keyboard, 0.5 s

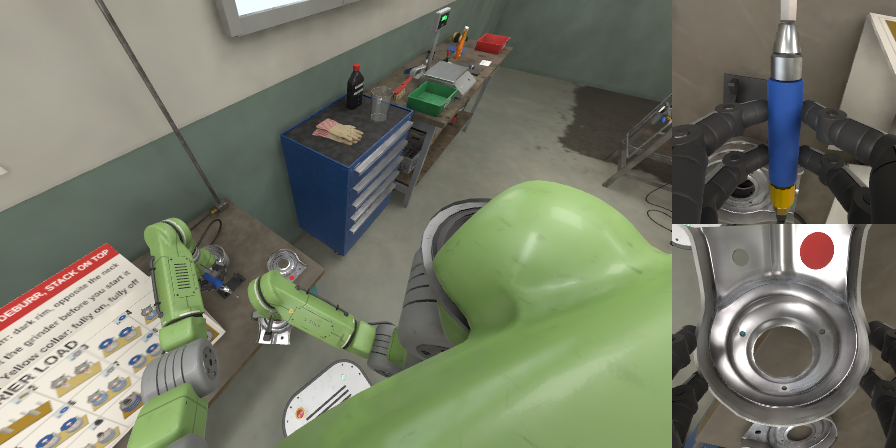R -185 755 216, -14 99 9, -99 -15 3, 110, tips 18 -64 147, 18 62 147, -18 62 147, -18 -63 147. L -403 713 310, 0 100 0, -50 0 -87, 16, tips 19 16 146, 18 -16 146, -18 -16 146, -18 16 146. Base. Camera 850, 0 80 60, 100 0 0

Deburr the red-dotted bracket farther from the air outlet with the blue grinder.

R> a36 f31 w44 k6 e31 l6 x15 ring 0 -1 0 L> a1 f1 x15
